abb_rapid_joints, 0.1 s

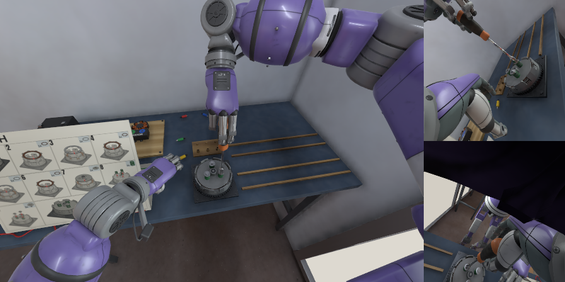R joints 117 36 -94 90 133 -103 -106, 396 -122 272, 0 0 -100, -97 26 0, 44, tips 15 17 124, 24 76 126, 6 76 125, -10 40 66. L joints 23 31 -33 133 17 -61 -5, 408 48 94, 41 -3 -91, -59 75 -29, 70, tips 15 -4 125, 21 -89 125, 4 -89 125, -12 -90 122. Torso joints 488. Base. Camera 132 -20 539, 65 -17 -74, -25 -97 0
T_ROB_R: MoveAbsJ [117.4,35.9,-94.3,90.3,132.7,-102.9,-106.3], vmax, fine, tool0;
T_ROB_R: g_MoveTo 44.4;
T_ROB_R: Set_thumb [15.2,16.7,124.4];
T_ROB_R: Set_index [23.9,76.4,125.5];
T_ROB_R: Set_middle [5.7,75.8,125.0];
T_ROB_R: Set_ring [-9.8,40.0,65.6];
T_ROB_L: MoveAbsJ [23.0,30.6,-32.9,132.6,17.1,-60.5,-5.3], vmax, fine, tool0;
T_ROB_L: g_MoveTo 69.9;
T_ROB_L: Set_thumb [15.0,-4.2,124.6];
T_ROB_L: Set_index [21.0,-89.2,125.4];
T_ROB_L: Set_middle [4.1,-89.0,125.3];
T_ROB_L: Set_ring [-12.4,-90.2,121.6];
Set_torso [488.0];
Set_base [0.0,0.0,0.0];

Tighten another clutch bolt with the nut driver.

T_ROB_R: MoveAbsJ [118.9,34.5,-95.9,90.2,132.4,-104.6,-110.0], vmax, fine, tool0;
T_ROB_R: g_MoveTo 44.6;
T_ROB_R: Set_thumb [15.1,16.8,124.4];
T_ROB_R: Set_index [23.7,76.7,125.5];
T_ROB_R: Set_ring [-9.8,40.2,65.0];
T_ROB_L: MoveAbsJ [23.2,30.6,-32.8,132.9,17.1,-60.8,-5.3], vmax, fine, tool0;
T_ROB_L: g_MoveTo 70.0;
T_ROB_L: Set_thumb [15.2,-4.8,124.8];
T_ROB_L: Set_index [20.9,-89.7,125.3];
T_ROB_L: Set_middle [4.1,-89.9,125.3];
T_ROB_L: Set_ring [-12.5,-90.4,121.6];
Set_torso [487.1];
Set_base [0.1,0.0,0.0];
